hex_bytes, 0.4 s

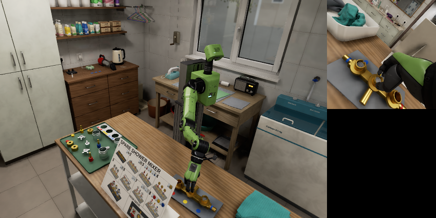R 180 878 786, 0 100 0, -50 0 -87, 23, tips 14 26 124, 24 63 126, 6 65 124, -10 43 56. Base. Camera 1775, 2 47 88, 100 -3 0

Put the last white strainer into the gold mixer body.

7FA7FB6AE800800800A5C80C7E88007FF85B7FE80083480C8007D9865800800800
